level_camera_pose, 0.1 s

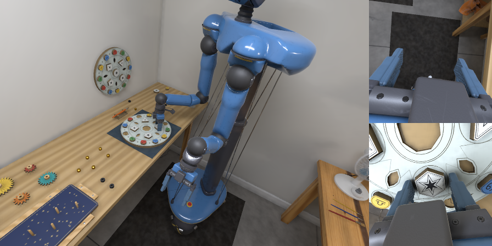R -58 847 1032, -1 100 0, -29 0 96, 64. L 63 693 419, -28 85 -44, -84 0 55, 94. Base. Camera 880, 9 61 79, 99 -15 0
R486712508499600500471500596064 L516673355472585456416500555094 B500500500

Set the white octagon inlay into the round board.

R486710508499600500471500596064
